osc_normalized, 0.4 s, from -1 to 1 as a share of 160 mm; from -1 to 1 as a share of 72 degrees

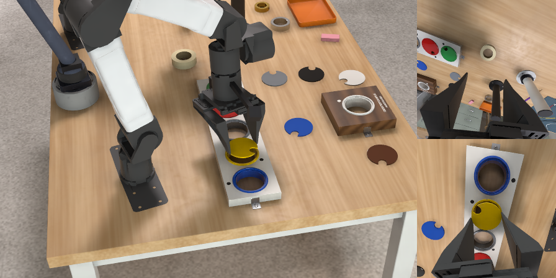R 266 -344 46, -1 -14 -99, -99 -15 3, 59. L 265 51 175, 12 -11 -99, 4 99 -11, 75. Camera -92 -1248 889, 23 72 -65, 94 -34 -5

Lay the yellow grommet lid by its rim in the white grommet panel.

[0.016, 0.002, -0.035, 0.001, -0.016, -0.001, -0.30, 0.000, 0.000, 0.000, 0.000, 0.000, 0.000, -1.00]
